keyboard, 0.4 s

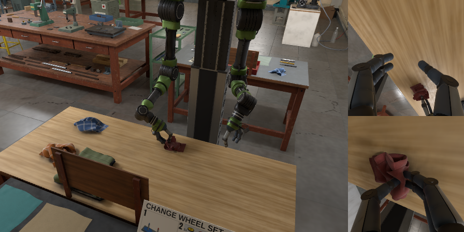R -17 1007 1316, 38 92 -9, -89 39 22, 3, tips 0 -19 144, 12 1 146, -12 1 145. L 327 859 1132, 0 100 0, -78 0 -62, 52, tips 0 35 145, 12 -34 146, -12 -35 146. Base. Camera 1832, 2 53 85, 100 -3 0

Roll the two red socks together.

R> d1 r5 i1 j3 x3 thumb 0 0 1 L> x1
